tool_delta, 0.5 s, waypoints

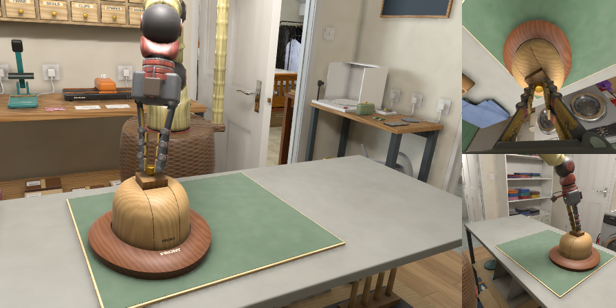R -145 270 721, -2 95 -30, 100 1 -3, 20. Base. Camera 453, 2 32 95, 100 -6 0

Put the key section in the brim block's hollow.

R505499515500500500491 B500500500
